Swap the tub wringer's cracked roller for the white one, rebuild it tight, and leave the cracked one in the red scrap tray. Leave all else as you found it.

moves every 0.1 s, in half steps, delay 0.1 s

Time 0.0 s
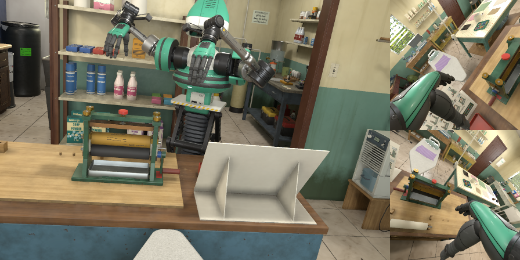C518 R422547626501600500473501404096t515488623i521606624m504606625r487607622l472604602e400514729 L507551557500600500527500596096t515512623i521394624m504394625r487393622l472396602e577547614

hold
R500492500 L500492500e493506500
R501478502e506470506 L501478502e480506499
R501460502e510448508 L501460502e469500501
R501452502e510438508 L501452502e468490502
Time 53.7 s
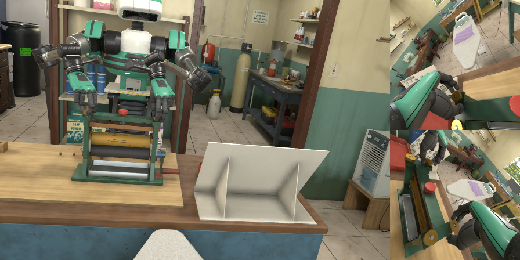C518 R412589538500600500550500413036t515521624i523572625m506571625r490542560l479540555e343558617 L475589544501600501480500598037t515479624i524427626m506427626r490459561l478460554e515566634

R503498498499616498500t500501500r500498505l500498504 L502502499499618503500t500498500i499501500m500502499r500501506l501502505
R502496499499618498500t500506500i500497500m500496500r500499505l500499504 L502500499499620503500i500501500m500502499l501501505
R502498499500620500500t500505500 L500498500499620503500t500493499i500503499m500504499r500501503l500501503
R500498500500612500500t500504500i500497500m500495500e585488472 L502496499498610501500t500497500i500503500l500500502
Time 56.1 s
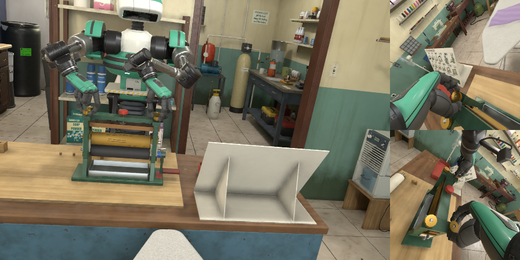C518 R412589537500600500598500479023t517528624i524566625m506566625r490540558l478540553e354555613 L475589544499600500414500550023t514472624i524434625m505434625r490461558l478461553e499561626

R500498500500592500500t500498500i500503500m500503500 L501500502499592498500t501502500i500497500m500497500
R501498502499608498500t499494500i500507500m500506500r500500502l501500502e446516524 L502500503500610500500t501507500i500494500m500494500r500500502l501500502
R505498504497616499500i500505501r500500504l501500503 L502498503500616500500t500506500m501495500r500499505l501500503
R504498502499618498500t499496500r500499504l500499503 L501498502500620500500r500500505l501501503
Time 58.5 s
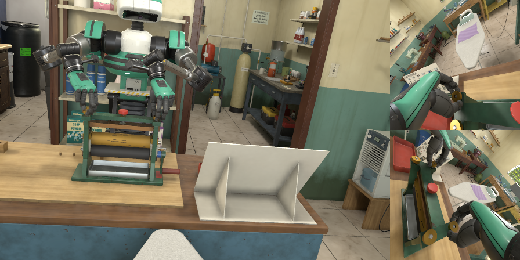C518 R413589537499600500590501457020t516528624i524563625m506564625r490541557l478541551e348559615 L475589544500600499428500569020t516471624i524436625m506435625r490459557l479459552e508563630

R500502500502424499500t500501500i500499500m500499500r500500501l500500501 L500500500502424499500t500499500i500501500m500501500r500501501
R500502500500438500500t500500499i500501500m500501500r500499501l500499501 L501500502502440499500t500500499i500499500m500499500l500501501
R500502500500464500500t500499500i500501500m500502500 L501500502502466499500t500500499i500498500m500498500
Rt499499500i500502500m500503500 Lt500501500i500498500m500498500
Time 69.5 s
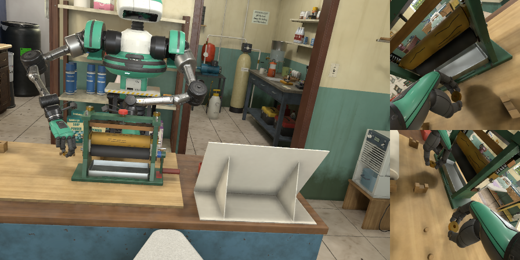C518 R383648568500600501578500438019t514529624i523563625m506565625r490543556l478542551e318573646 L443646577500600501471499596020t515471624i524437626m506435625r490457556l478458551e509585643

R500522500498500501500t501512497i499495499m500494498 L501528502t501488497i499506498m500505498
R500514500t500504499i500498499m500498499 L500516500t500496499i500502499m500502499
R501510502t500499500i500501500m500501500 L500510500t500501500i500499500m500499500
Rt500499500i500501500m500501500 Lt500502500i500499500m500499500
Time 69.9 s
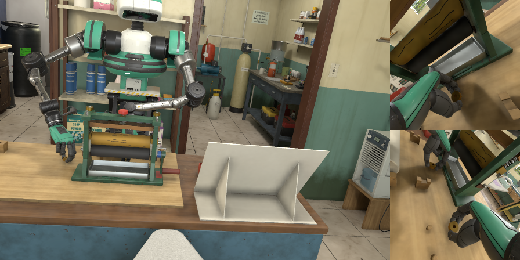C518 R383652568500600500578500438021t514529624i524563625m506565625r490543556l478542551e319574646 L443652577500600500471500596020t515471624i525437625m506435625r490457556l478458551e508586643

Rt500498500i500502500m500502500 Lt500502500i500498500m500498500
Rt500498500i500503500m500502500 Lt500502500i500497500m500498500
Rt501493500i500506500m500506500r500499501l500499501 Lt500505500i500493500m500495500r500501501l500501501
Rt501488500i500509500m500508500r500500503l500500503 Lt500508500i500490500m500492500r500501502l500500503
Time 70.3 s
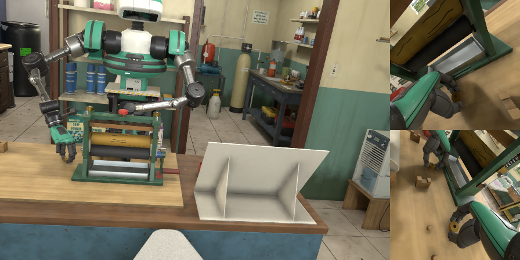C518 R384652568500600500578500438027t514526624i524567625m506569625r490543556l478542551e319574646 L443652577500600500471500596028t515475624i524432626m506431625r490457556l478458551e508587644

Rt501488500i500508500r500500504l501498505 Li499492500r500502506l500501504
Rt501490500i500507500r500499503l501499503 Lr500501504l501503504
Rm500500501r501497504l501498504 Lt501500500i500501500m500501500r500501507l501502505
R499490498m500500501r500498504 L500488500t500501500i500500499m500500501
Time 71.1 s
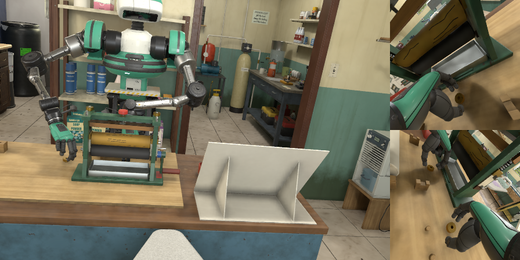C518 R383644568500600500578500438032t516524623i523573625m506571624r490540564l479539558e316571646 L443643577500600500471500596042t515482624i524425625m506425625r490460566l479461559e510583642

R503406493m500504501r500500502 L512400504e524468489
R505400489l500500502 L518392505500500500500e527464489
R506398484 L523392506e528464491
R507398481 L527392508e529462493
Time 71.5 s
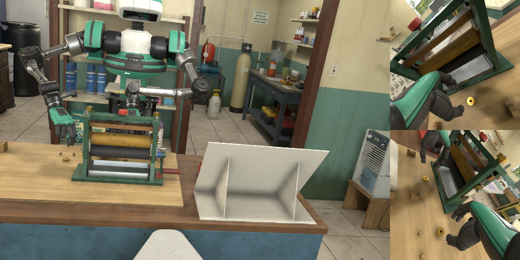C518 R384627567500600500578500438040t515519624i524575625m506575625r490540566l479539560e314565646 L445625578500600500471500596042t515482624i524425625m506425625r490460566l478461560e516577640

R505396479 L528392510e526462492
R505398479 L528392510e523460492
R505398479 L527392508e519460492
R508398480 L533394502e519458492
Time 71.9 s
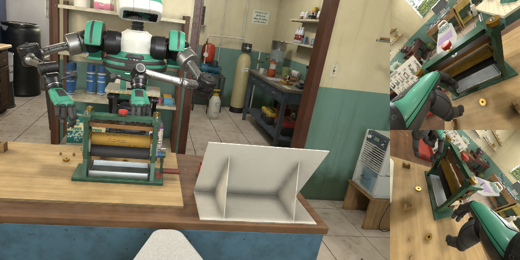C518 R385604562500600500579500438041t515519624i524575625m506575625r490540566l479539560e314560642 L451601580500600500470500596042t515482624i524425625m506425625r490460566l478461560e521569639

R512398478t500499500m500501500 L537396494t500501500i500499500m500499500e517456493
R520412479502506499500i500501500 L537418487502514499500
R530426480500516500500t500499500 L531444482500534500500
R535452484500532500500 L525472480500552500500
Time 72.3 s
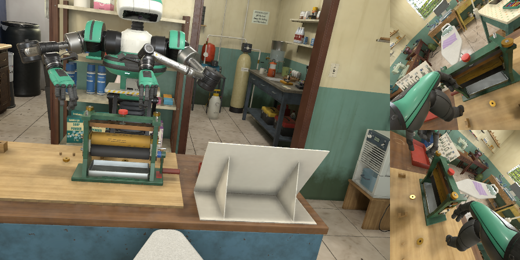C518 R389587558500600500576500435042t515518624i524576625m506576625r490540566l479539560e318557636 L458584578500600500480500598043t515482624i524424625m506424625r490460566l478461560e526562640

R531470489500548500500 L522484483500562500500
R526484492500558500500 L521488481500568500500
R524488493500562500500 L520492479500568500500
R527492494499564498500 L520496477498568501500
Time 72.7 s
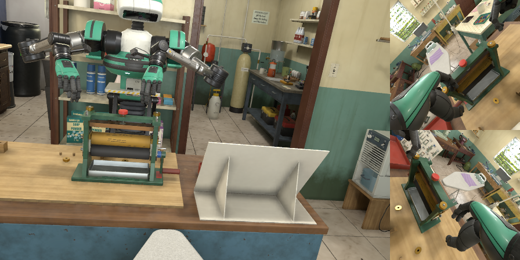C518 R394582556500600501552501414043t515518624i524576625m506576625r490540566l479539560e322556632 L462581575500600501519499598044t515482624i524424625m506424625r490460566l478461560e533560645

R529494493499564498500e534498468 L521498474498568501500
R532496493500564500500e542498462 L523500470498568501500
R533498492500564500500e553500457 L523502470500568500500
R536500493500564500500 L523502470500568500500
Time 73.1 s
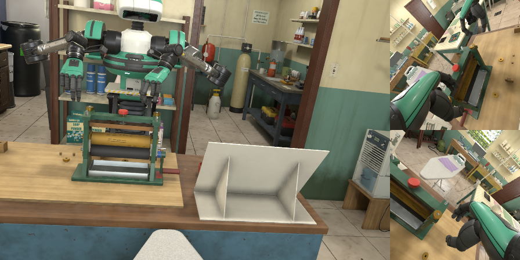C518 R399581555501600501510500401043t515518624i524576625m506576625r490540566l479539560e330556624 L466581570500600500561500579044t515482624i524424625m506424625r490460566l478461560e535560647

R536502493498562501500 L523502470500568500500
R534502494500562500500 L523502470498568501500
R534502494500564500500 L523502470498568501500
R533502495500560500500 L521502471500564500500
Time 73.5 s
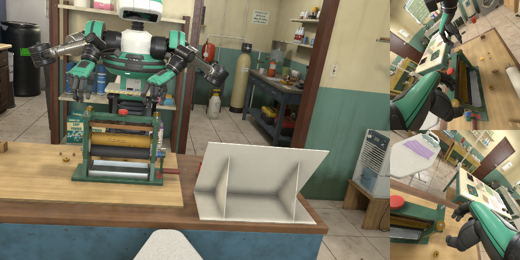C518 R407582553501600500462500408043t515518624i524576625m506576625r490540566l479539560e344557616 L471582563500600500593500537044t515482624i524424625m506424625r490460566l478461560e529559640

R531502496501552502500 L518502476499558498500
R519502497501534502500 L512502485499540498500
R509500499500516500500 L506500494499520498500
hold
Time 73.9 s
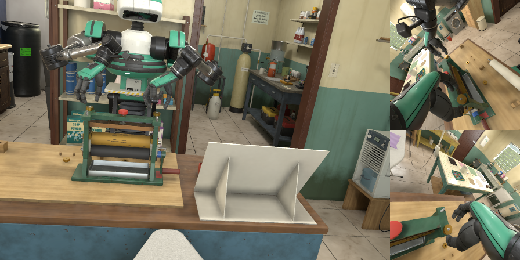C518 R411582552500600500440500420043t515518624i524576625m506576625r490540566l479539560e355557613 L474582559500600500600500510044t515482624i524424625m506424625r490460566l478461560e521556634

hold
hold
hold
hold
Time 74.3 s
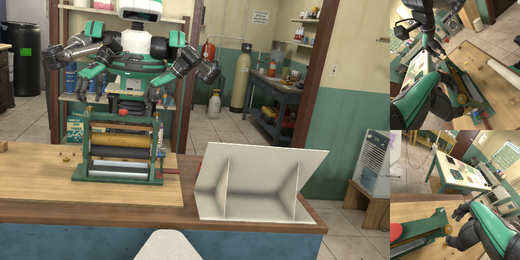C518 R411582552500600500439500421043t515518624i524576625m506576625r490540566l479539560e355557613 L474582560500600500600500509044t515482624i524424625m506424625r490460566l478461560e521556634

hold
R500502500t500501500 L500504500m500501500
R498516501i500499500m500499500e496498501 L499516498t500499500
R498532501t501511499i500496500m500495499r500500499l500500499e493508504 L497532499t501489499i499505500m500505499r500500499l501500499
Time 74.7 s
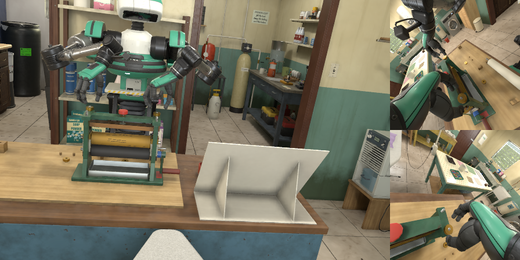C518 R411583552500600500439500420042t515518624i524576625m506576625r490540566l479539560e355557613 L474583559500600500600500509043t515482624i524424625m506424625r490460566l478461560e521557634

R496538501t500502500i500499500m500498500r500500501l501500500 L496536498t500498500i500502500m500502500r501500500l501500500
R497532499t500505499i500498500m500498500r500500501l501500500 L499530498t500493499i500504499m500504499r500500499
R497518499t501517496i499491499m500491498r500500498l500500498 L499516498t501481495i499511498m499511497r500500498l500500498
Rt500501500i500499500m500499500r500500499l499500500 L500506500t500497500i500502500m500502500r499500500l499500500
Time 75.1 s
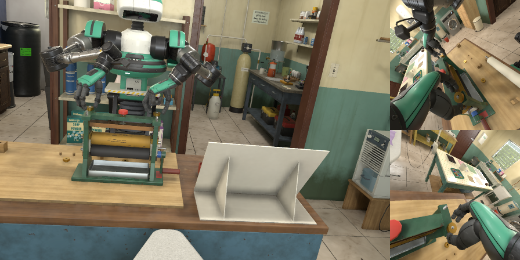C518 R411589552500600500439500420033t516525624i524573625m506572625r490540566l479539560e354559614 L474589559500600500600500509031t515475623i524428625m506429624r490460566l479461559e521559635

Rt499495501i500501501m500502501r500500501l500500501 Lt500507501i500497501m500497501r500500501l500500501
Rt499495502i501500501m500500502r500500501 Lt500507502i501497501m500499502
Rt500498501i500492501m500492501 Lt500503501i500499501m500506501
Rt500505499i500497499m500498499 Lt500499500m500502500
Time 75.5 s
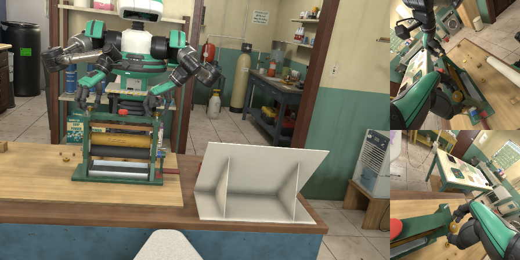C518 R411590552500600500439500420032t515523625i524570626m506569626r490540566l479539560e353560614 L474589559500600500600500509032t515477624i524429625m506431625r490460566l479461560e521559635

Rt502521495i499491498m500492497r500500498l500500498 Lt501481495i499510498m500506497r500500498l500500499
Rt500501500i500495500m500495500r499500500l500500499 Lt500497500i500504500m500503500r499500500l501500500
Rt501513497i499494499m500494499r500500499l500500499 Lt500503501i500505500m500503501r500500501
Rt503527490i498487496m499488495r500501498l500501498 Lt501494499i500504499m500502499r500500501
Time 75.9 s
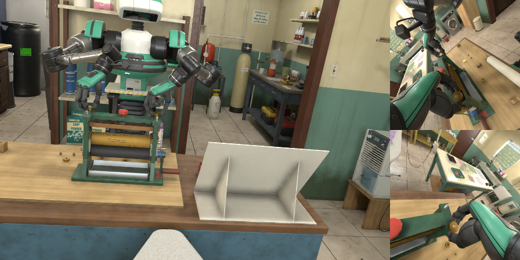C518 R411590552500600500439500421022t515526624i524563626m506564625r490540565l479539559e353560614 L474589559500600500600500509023t514472624i523434625m506436625r490460565l479461559e521559635

R500500500t505541480i497482492m499482490r500500497l501500497 Lt503476492i499511496m500509495r500500497l500500498
Rt505540481m499483491r500500497l501501497 Lt505462483i498517493m499515492
Rt504541480i497480492m499481491r500500497 Lt505462482i497518493m499516493r500500497l501500497
R498498501500496500500t504540481r500500497l500500498 L498498501500496500500t506462482i497520492m499517492r500500497l501499497
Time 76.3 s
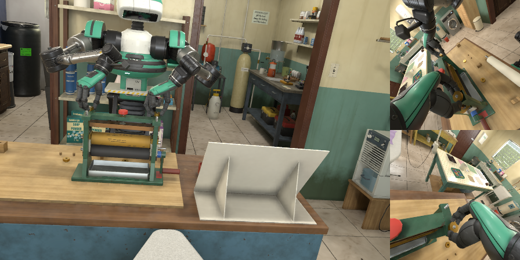C518 R411590552500600500439500421018t516529624i522561625m507563624r490540561l479540555e353560614 L474589559500600500600500509017t514469623i524436625m505438624r490460563l479461557e521559635

R497498499500476500500t503537483i498482493m498482492r500500497l500500498 L498498501500474500500i497521492m500518492
R497498499500448500500t502530488i499486495m498485494l500500498 L498498501500448500500m500517492r500500497l500500498e540508531
R497498499500418500500t501526491i500488496m499488495r500501497l500501498 L498498501500416500500r500499497l500500498
R497500499501394502500t501527490m501488495l500501498 L498498501500396500500t506463482i497519492l500500498
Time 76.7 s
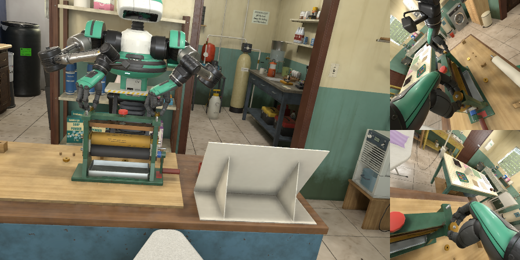C518 R411590552500600500467500406018t516528624i523561625m505562625r490541558l478540553e346559617 L474589559501600500592499540017t514470623i524437625m507438624r490460560l479460554e527561640

R497500499501382502500t502529489i499487495m500487494e419492538 L497500502498384501500t506464483i497518493m499516493r500499497l500499498
R497500499500380500500i498488496m500487494r500501499l500501499 L497500502498382501500t506466484m499515493l500499498
R496500498499382498500t501528490 L496500501499384503500t507466485i496517494r500499498
R496502498499384498500 L496500501501384502500t507468486m499515493l500499499
